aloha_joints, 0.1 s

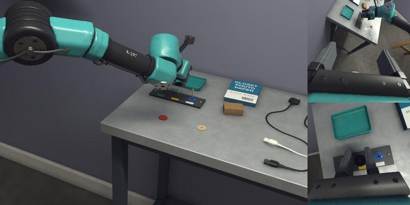R joints -10 68 58 -156 -31 -68, 860 90 73, 38 57 -73, 83 -56 0, 27. L joints 12 -1 113 48 32 115, 507 351 321, 72 -46 -52, -34 -89 31, 94. Camera 658 -1006 608, 9 86 -49, 100 -8 4
[0.213, -0.025, 1.972, 0.838, 0.565, 1.999, 1.00, -0.172, 1.180, 1.011, -2.720, -0.540, -1.196, 0.29]

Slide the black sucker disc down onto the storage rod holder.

[0.213, -0.025, 1.972, 0.838, 0.565, 1.999, 1.00, -0.173, 1.178, 1.017, -2.717, -0.535, -1.199, 0.25]
